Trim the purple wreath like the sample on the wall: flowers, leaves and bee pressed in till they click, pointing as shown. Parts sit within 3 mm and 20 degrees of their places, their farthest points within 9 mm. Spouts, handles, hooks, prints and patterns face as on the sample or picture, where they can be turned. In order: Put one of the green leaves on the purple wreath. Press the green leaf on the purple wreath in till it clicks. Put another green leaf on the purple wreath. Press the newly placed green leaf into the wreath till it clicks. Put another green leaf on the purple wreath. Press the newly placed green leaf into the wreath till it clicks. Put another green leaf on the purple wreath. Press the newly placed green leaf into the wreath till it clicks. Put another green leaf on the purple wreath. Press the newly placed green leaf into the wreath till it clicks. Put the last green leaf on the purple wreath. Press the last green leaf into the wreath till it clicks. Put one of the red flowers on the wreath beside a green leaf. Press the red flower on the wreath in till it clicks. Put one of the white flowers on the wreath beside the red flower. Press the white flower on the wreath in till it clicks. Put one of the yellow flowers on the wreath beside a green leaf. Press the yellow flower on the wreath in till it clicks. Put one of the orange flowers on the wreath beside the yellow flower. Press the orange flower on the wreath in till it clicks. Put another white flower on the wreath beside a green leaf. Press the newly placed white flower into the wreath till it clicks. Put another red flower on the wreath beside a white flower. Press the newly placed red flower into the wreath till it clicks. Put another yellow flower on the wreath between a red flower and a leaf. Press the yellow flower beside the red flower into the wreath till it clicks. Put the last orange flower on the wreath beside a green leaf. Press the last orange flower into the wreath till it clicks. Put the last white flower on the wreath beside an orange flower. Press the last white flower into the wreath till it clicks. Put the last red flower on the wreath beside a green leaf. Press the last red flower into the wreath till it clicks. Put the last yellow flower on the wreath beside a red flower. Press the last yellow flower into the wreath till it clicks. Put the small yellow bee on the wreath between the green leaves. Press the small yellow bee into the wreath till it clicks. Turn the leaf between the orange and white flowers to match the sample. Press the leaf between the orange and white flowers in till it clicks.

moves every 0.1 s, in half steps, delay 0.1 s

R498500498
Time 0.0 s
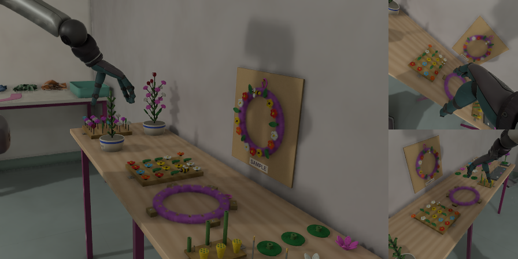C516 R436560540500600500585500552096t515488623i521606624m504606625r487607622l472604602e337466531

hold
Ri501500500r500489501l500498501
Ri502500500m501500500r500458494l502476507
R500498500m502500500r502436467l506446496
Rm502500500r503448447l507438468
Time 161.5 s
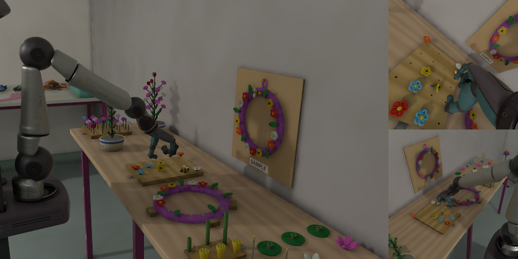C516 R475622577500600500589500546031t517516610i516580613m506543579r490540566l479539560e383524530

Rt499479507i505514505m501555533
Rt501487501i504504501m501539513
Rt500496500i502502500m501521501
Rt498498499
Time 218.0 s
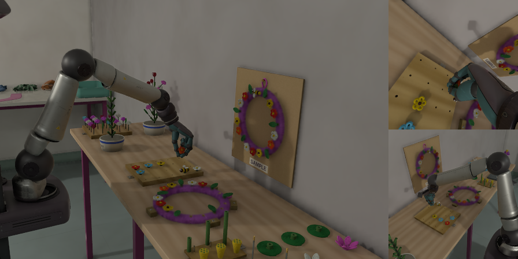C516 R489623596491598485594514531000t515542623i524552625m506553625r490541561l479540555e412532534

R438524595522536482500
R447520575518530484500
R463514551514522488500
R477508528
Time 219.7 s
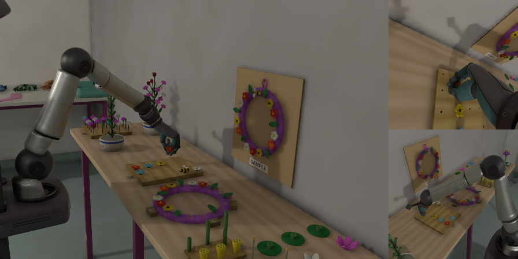C516 R478628614500600500600500509000t515542623i524552625m506553625r490541561l479540555e407532545

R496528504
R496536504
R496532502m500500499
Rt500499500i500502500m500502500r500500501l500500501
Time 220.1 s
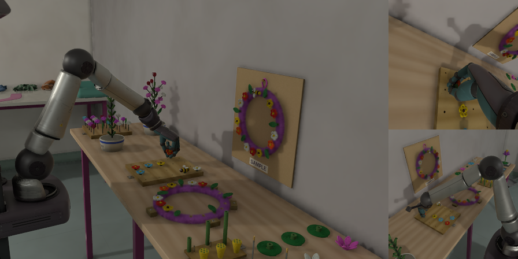C516 R478631614500600500600500509000t515542623i524552625m506553625r490541561l479540555e408533547

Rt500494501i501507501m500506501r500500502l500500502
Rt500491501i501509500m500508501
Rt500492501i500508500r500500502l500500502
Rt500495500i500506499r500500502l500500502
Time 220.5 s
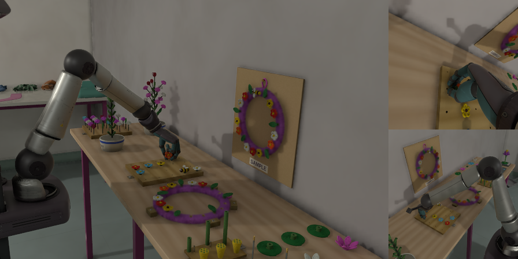C516 R478634615500600500600500509008t515536624i525558625m506560625r490541563l479540557e409533548

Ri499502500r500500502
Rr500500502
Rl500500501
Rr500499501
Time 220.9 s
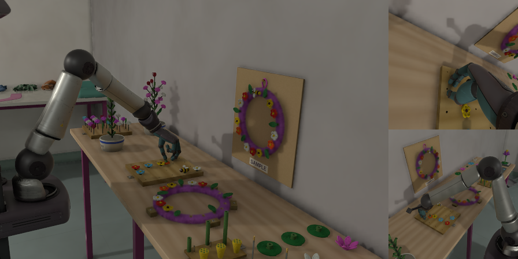C516 R478634615500600500600500509014t515532624i524562625m506561625r490541566l478540559e409533548

hold
Rl501499501
Rt500493500i500506500m500506500
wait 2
Rm500502500
hold
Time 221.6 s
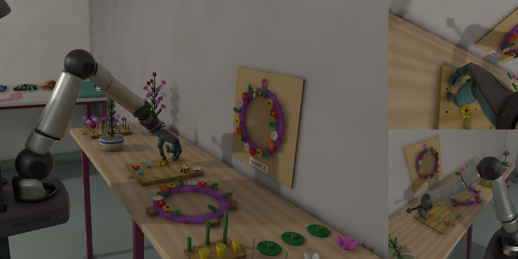C516 R478634615500600500600500509026t515526624i524567625m506567625r490540566l479539560e409533548

hold
Rt500494500i500506500m500506500
Rt500492500i500509500m500509500
hold
Ri500504500m500504500
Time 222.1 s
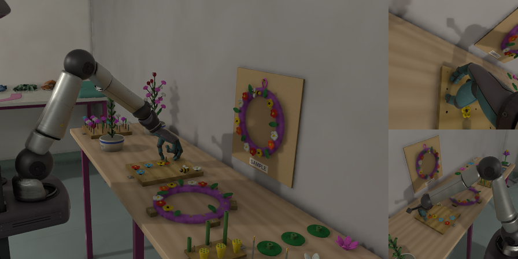C516 R478634615500600500600500509039t515520624i524574625m506574625r490540566l479539560e409533548

hold
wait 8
R500486498
R500474498
R500462498
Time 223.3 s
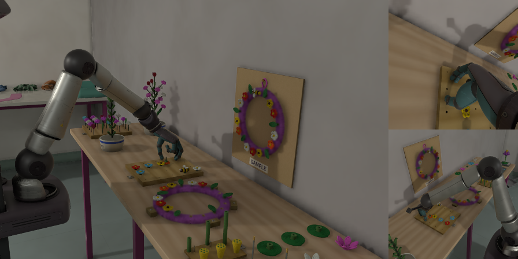C516 R478634615500600500600500509043t515518624i524576625m506576625r490540566l479539560e409533547

R500458498
R500456498
R500458498
R498468498
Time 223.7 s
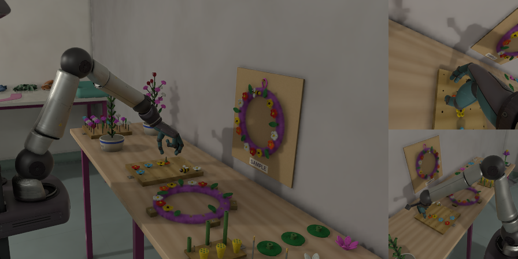C516 R478627615500600500600500509043t515518624i524576625m506576625r490540566l479539560e407532546

hold
hold
hold
hold
Rt500499501i500501501m500499500
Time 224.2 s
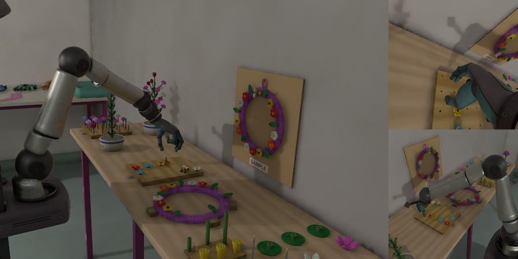C516 R478624615500600500600500509043t515518624i524576625m506576625r490540566l479539560e406531544

Rt500493502i498509502m499491497
Rt500482501i495518501m499475480
Rt500475499i493522499m500469459
Rt500477497i494520496m501478459
Ri496512497m501492471
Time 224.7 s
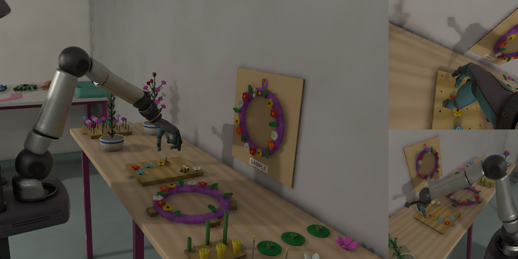C516 R478624615500600500600500509056t515502626i519594627m505551605r490540566l479539560e406531544

Rm501498490
Rm500500495
Rm500500497
hold
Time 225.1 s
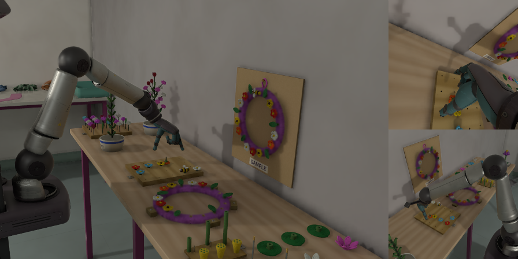C516 R478624615500600500600500509071t515488623i515604624m506543577r490540566l479539560e406531544

hold
hold
R498498488510504498500t500515501i499491501
R494496480520510498500t500517499i499488501
R493496470528514497500t500515497i500488500
